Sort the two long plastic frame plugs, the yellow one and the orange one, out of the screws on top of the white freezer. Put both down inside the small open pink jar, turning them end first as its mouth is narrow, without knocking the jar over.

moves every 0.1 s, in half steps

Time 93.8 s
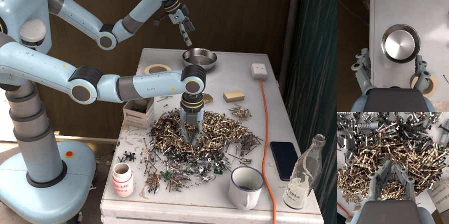C539 R520681441503600500400503506013e441638453 L526658572550587496492500400104e437661580

R500506504
R499502506
R499502510
R499504514
R498504516
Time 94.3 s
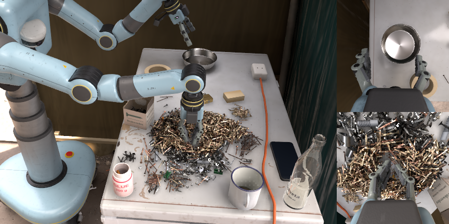C539 R521681442504600500400504507014e441638454 L526658572550587496492500400104e437661579

R499506514
R499508512
R499508508
R499508506
hold
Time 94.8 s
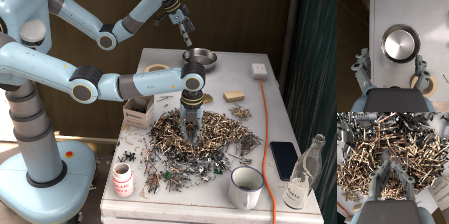C539 R521681444504600499400504507015e441639455 L526658572550587496492500400104e437661579

hold
hold
hold
hold
hold
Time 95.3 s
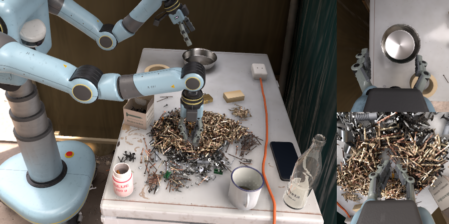C539 R521681444504600499400504507015e441639455 L526658572550587496492500400104e437661579

hold
hold
hold
hold
hold
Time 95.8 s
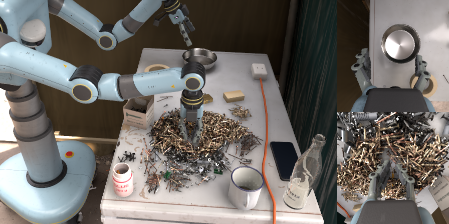C539 R521681444504600499400504507015e441639455 L526658572550587496492500400104e437661579

hold
hold
hold
hold
hold
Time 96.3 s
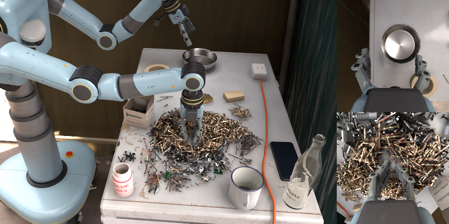C539 R521681444504600499400504507015e441639455 L526658572550587496492500400104e437661579

R498508504
hold
hold
hold
hold
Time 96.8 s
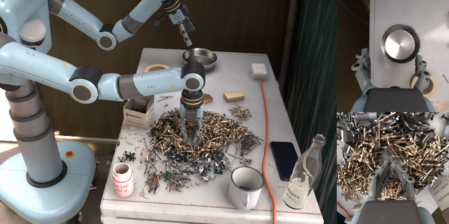C539 R521681445504600499400504507015e441639455 L526658572550587496492500400104e437661579

hold
hold
hold
hold
hold
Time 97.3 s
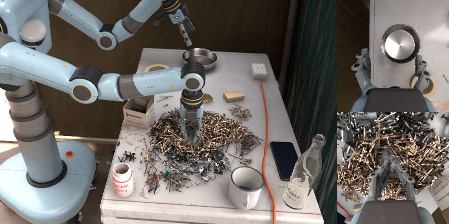C539 R521681445504600499400504507015e441639455 L526658572550587496492500400104e437661579

hold
hold
hold
hold
hold
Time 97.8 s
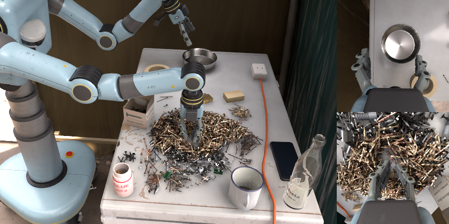C539 R521681445504600499400504507015e441639455 L526658572550587496492500400104e437661579

hold
hold
hold
hold
hold
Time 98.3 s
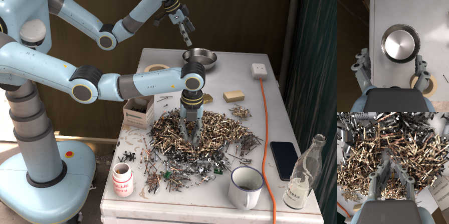C539 R521681445504600499400504507015e441639455 L526658572550587496492500400104e437661579

hold
hold
hold
hold
hold
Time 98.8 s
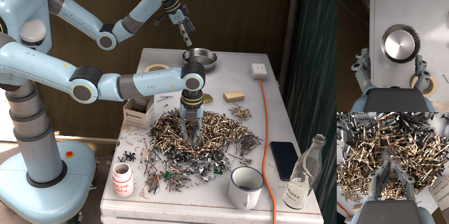C539 R521681445504600499400504507015e441639455 L526658572550587496492500400104e437661579

hold
hold
hold
hold
hold
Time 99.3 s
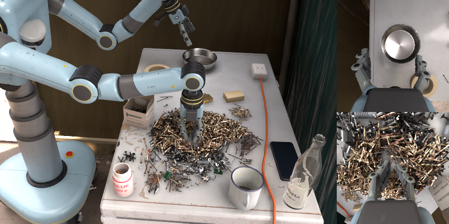C539 R521681445504600499400504507015e441639455 L526658572550587496492500400104e437661579

hold
hold
hold
R497510508
R497510512
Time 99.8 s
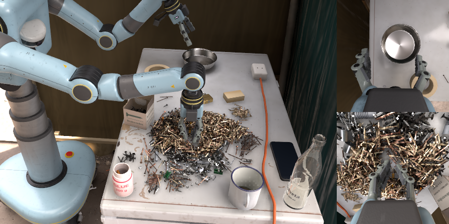C539 R521681445504600499400504507015e441639455 L526658572550587496492500400104e437661579

R498512516
R500512518
R500510520
R500510520
R500510520
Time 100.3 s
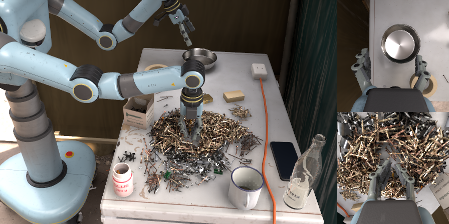C539 R521681448504600499400504507015e441639457 L526658572550587496492500400104e437661579

R498510520
R498510516
R499510514
hold
hold
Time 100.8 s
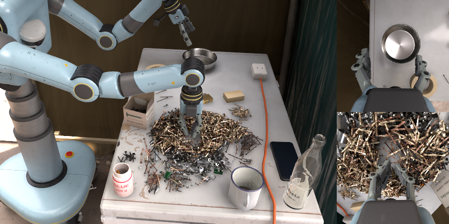C539 R521681450504600499400504507014e441640458 L526658572550587496492500400104e437661579

hold
hold
hold
hold
hold
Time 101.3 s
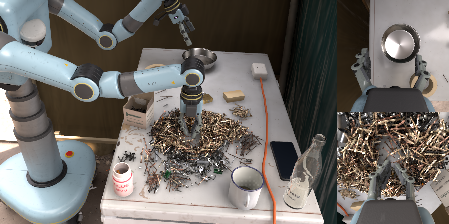C539 R521681450504600500400504507014e441640458 L526658572550587496492500400104e437661580

hold
R499510506
hold
hold
hold
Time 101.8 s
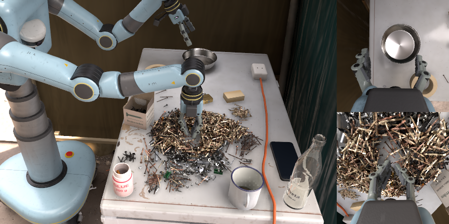C539 R521681450504600500400504507014e441639458 L526658572550587496492500400104e437661579

hold
hold
hold
hold
hold
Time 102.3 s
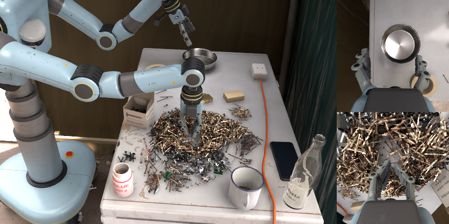C539 R521681450504600500400504507014e441639458 L526658572550587496492500400104e437661579

hold
hold
hold
hold
hold
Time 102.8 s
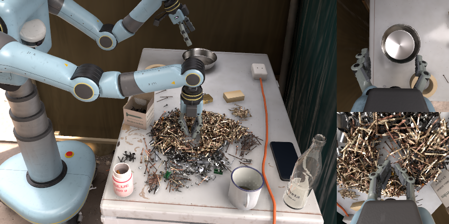C539 R521681450504600500400504507014e441639458 L526658572550587496492500400104e437661579

hold
hold
hold
hold
hold
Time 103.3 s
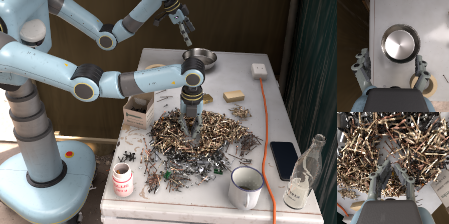C539 R521681450504600500400504507014e441639458 L526658572550587496492500400104e437661579

hold
hold
hold
hold
hold
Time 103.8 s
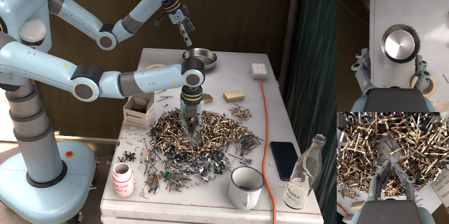C539 R521682450504600500400504507014e441639458 L526658572550587496492500400104e437661579

hold
hold
hold
hold
hold
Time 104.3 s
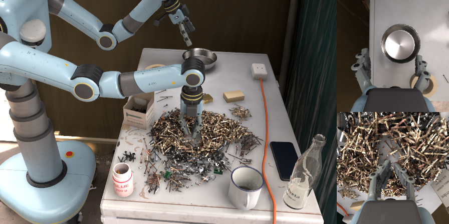C539 R521682450504600500400504507014e441639458 L526658572550587496492500400104e437661579

hold
hold
hold
hold
hold
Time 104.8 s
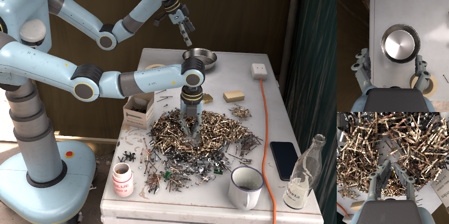C539 R521682450504600500400504507014e441639458 L526658572550587496492500400104e437661579

hold
hold
hold
hold
hold
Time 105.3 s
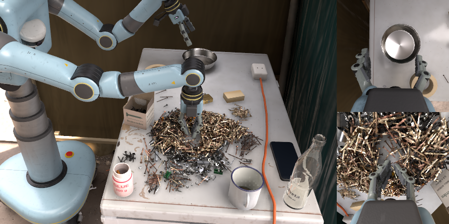C539 R521682450504600500400504507014e441639458 L526658572550587496492500400104e437661579

R498508502
hold
hold
hold
hold
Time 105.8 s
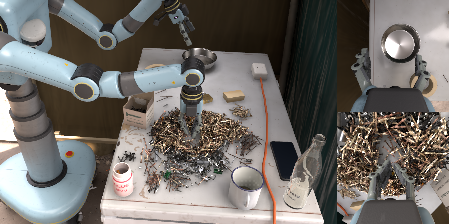C539 R521682451504600500400504507014e441639458 L526658572550587496492500400104e437661579

hold
hold
hold
hold
hold
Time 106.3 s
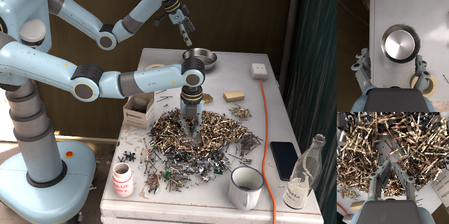C539 R521682451504600500400504507014e441639458 L526658572550587496492500400104e437661579

hold
hold
hold
hold
hold
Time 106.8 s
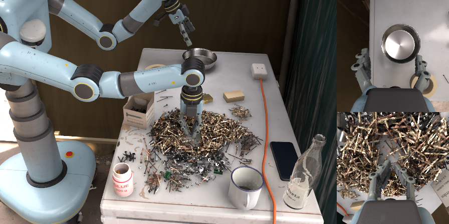C539 R521682451504600500400504507014e441639458 L526658572550587496492500400104e437661579

hold
hold
hold
hold
hold
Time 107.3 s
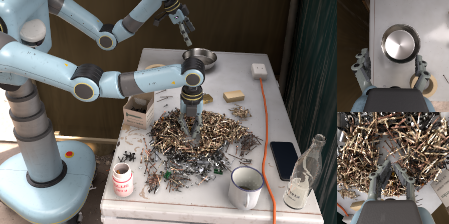C539 R521682451504600500400504507014e441639458 L526658572550587496492500400104e437661579

hold
hold
hold
hold
hold
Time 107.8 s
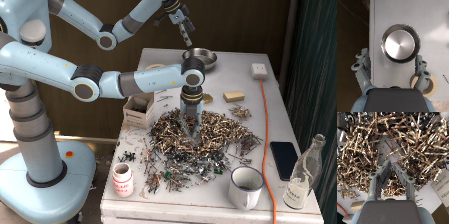C539 R521682451504600500400504507014e441639458 L526658572550587496492500400104e437661579

hold
hold
hold
hold
hold
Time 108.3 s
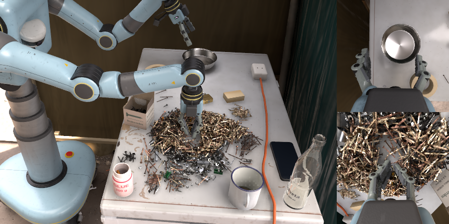C539 R521682451504600500400504507014e441639458 L526658572550587496492500400104e437661579

hold
hold
hold
hold
hold
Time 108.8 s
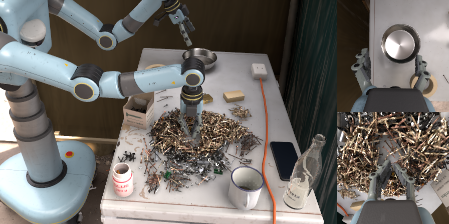C539 R521682451504600500400504507014e441639458 L526658572550587496492500400104e437661579

hold
hold
hold
hold
hold
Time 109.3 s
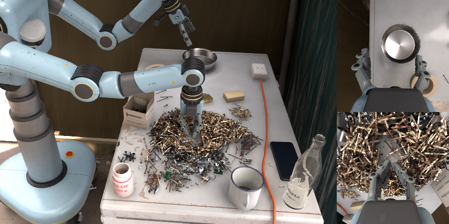C539 R521682451504600500400504507014e441639458 L526658572550587496492500400104e437661579

hold
hold
hold
hold
hold
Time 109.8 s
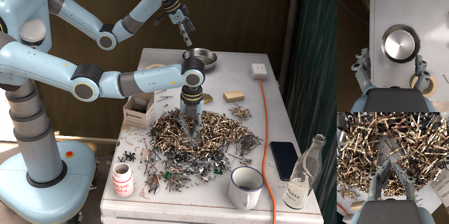C539 R521682451504600500400504507014e441639458 L526658572550587496492500400104e437661579

hold
hold
hold
hold
hold
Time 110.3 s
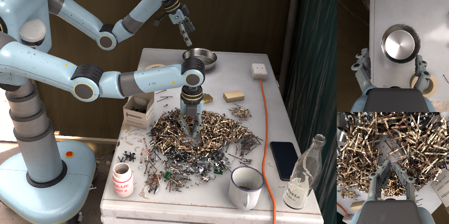C539 R521682451504600500400504507014e441639458 L526658572550587496492500400104e437661579

hold
hold
hold
hold
hold
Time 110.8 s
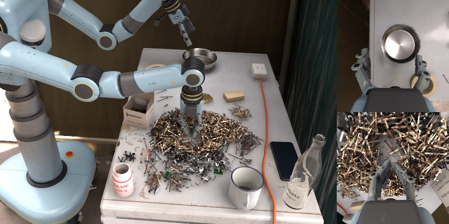C539 R521682451504600500400504507014e441639458 L526658572550587496492500400104e437661579

hold
hold
hold
hold
hold
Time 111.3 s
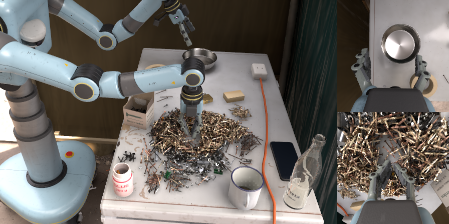C539 R521682451504600500400504507014e441639458 L526658572550587496492500400104e437661579

hold
hold
hold
hold
hold
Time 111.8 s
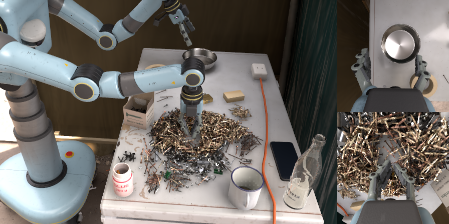C539 R521682451504600500400504507014e441639458 L526658572550587496492500400104e437661579

hold
hold
hold
hold
hold
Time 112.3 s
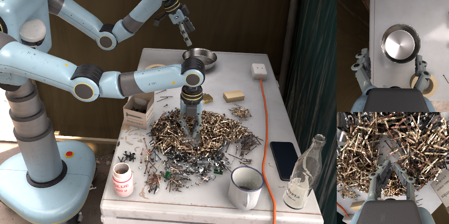C539 R521682451504600500400504507014e441639458 L526658572550587496492500400104e437661579

hold
hold
hold
hold
R500508500500500500484
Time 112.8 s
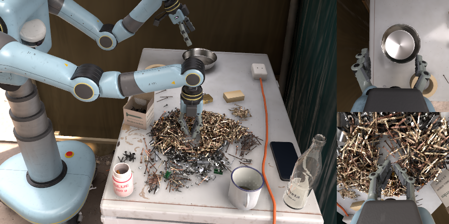C539 R521682451504600500400504507014e441639458 L526658572550587496492500400104e437661579

R502508498
hold
R500510496
R498510496
hold
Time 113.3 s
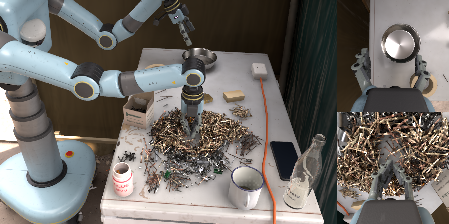C539 R522681450504600500400504507000e441638458 L526658572550587496492500400104e437661579

R497510494
R495510489
R496510485
R494508483500500502500
R494508483
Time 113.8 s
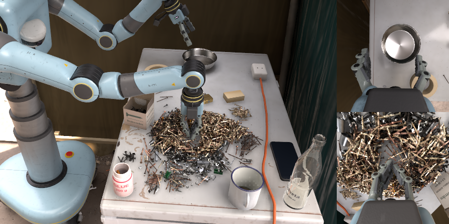C539 R521681448504600501400504506000e441639456 L526658572550587496492500400104e437661579

R496508485
R495508489
R497508494
hold
hold
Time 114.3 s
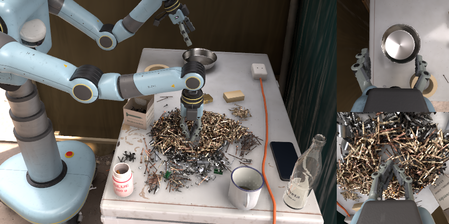C539 R521681446504600500400504506000e441639455 L526658572550587496492500400104e437661579

hold
hold
hold
hold
hold
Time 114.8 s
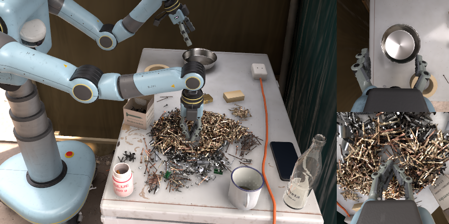C539 R521681446504600500400504507000e441639455 L526658572550587496492500400104e437661579

hold
hold
hold
hold
hold
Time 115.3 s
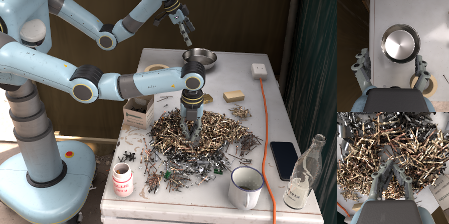C539 R521681446504600500400504507000e441639455 L526658572550587496492500400104e437661579

hold
hold
hold
hold
hold
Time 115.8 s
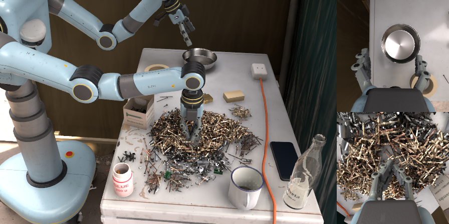C539 R521681446504600500400504507000e441639455 L526658572550587496492500400104e437661579

hold
hold
hold
hold
hold
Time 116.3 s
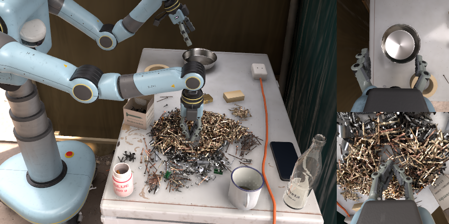C539 R521681446504600500400504507000e441639455 L526658572550587496492500400104e437661579

hold
hold
hold
hold
hold
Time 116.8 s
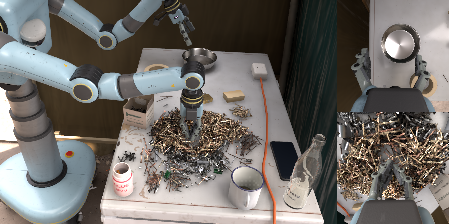C539 R521681446504600500400504507000e441639455 L526658572550587496492500400104e437661579

hold
hold
hold
hold
hold
